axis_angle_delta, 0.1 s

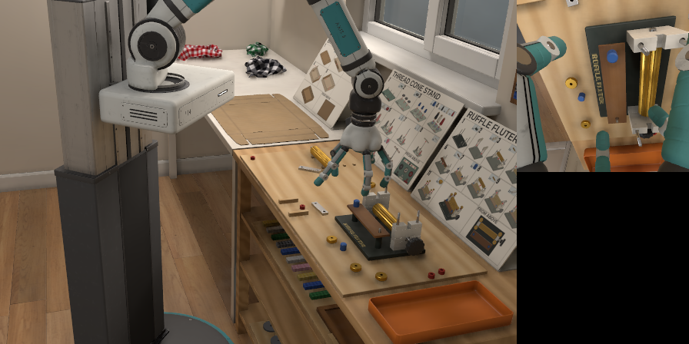R 527 166 153, 0 -1 -100, 93 -38 0, 115, tips 0 -68 147, 111 -36 131, 38 52 147, -38 52 147, -111 -36 131. Base. Camera 838 -1255 792, -35 85 -40, 92 39 3

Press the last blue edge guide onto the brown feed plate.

position: 0.1 -1.4 0.1; rotation: 0.03 0.03 1.00 7.8; gripper: 9.7; thumb: 0.0 0.7 0.0; index: 0.2 -0.1 -0.2; middle: -0.7 -0.9 0.0; ring: 0.7 -0.9 0.0; little: -0.2 0.0 -0.2
base: 0.0 0.0 0.0
